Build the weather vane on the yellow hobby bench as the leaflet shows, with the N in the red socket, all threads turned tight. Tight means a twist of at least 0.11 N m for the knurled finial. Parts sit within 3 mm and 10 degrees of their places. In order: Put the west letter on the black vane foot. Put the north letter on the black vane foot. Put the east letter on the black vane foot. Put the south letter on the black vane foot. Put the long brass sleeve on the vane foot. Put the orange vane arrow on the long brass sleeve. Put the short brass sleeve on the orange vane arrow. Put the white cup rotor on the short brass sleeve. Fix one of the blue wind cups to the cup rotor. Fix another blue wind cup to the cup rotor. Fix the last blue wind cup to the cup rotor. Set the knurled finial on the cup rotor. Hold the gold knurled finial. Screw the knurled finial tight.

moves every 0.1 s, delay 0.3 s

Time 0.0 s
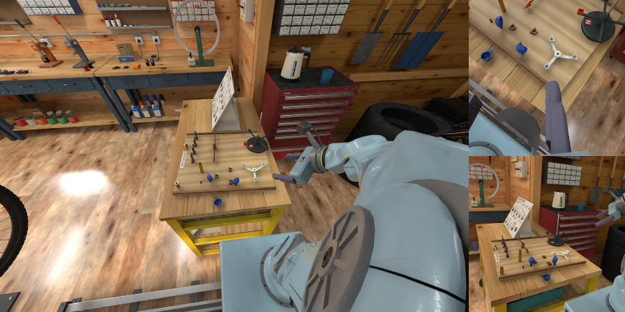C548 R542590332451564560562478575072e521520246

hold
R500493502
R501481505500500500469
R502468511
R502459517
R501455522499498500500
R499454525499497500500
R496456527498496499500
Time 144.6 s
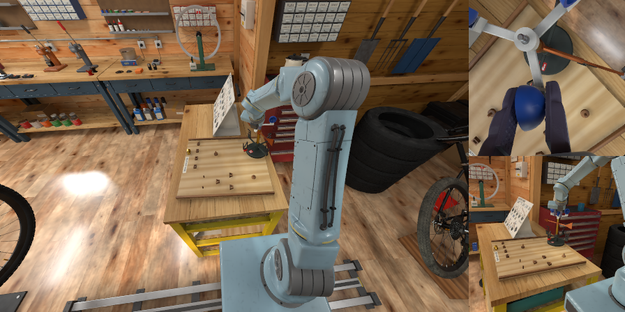C548 R531619407522589541587501450026e542531319

R480475486500500499508
R467493491501498499500
R457512498502495499500
R454522502503491498500
R454524503505489498500e482510516
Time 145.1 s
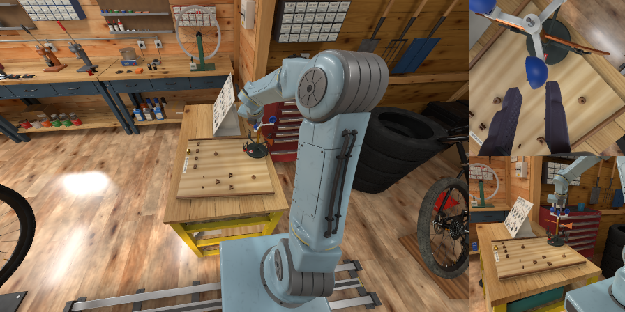C548 R526609401523588541587501450028e540526312

R454526503506487498500
R456527504506487498500
R455527504506486498500
R455527505506486498500
R455528505506487499500
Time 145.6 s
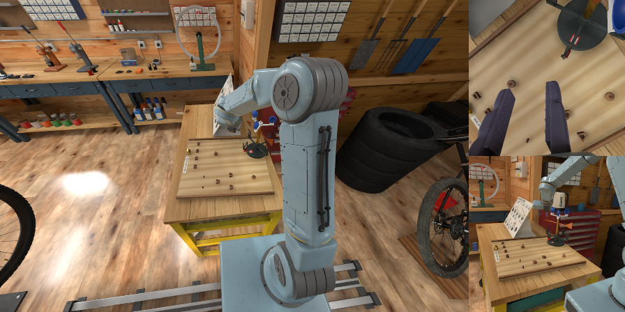C548 R502619401518584551594501465034e530531318

R455528505507487499500
R456527504507486499500
R456528505506486500500
R456528505506487501500
R457529505507487501500e476527514
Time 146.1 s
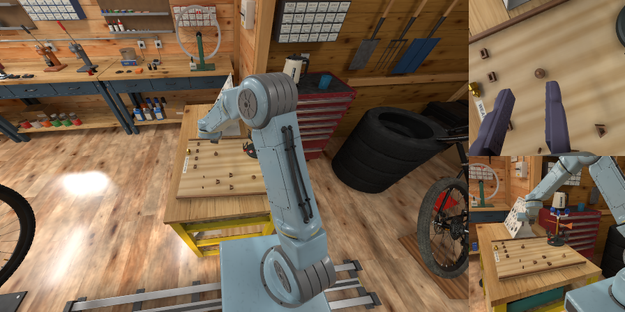C548 R478634404507577563599500489034e515540325

R456529505507486501500e479529516
R457529506506487501500e480532517
R459528506505490501500
R464528506504492501500
R474523506
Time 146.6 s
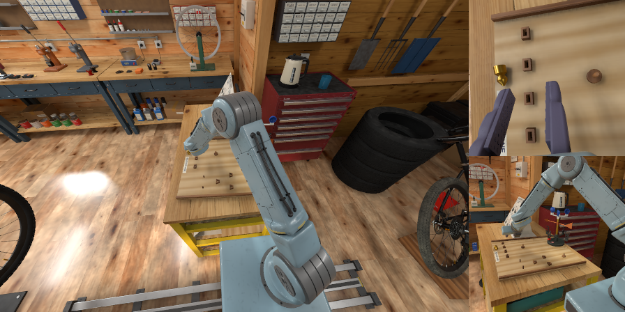C548 R454650407489569571599500515034e500554333

R485517506501498500500
R493508504
hold
hold
R501500500500501500500
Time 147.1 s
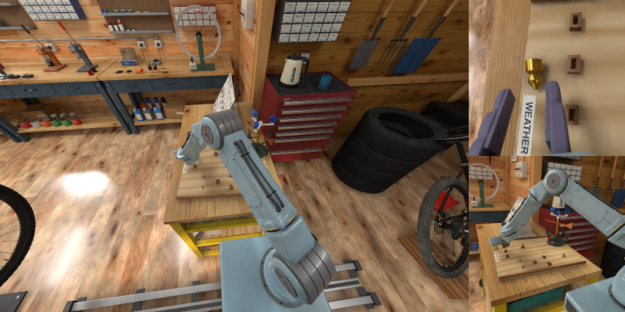C548 R437663409480565573596500527034e491569338

R500506501500503500500
R499512501500505500500
R497515504500504500500
R495514507501503501500
R495510508
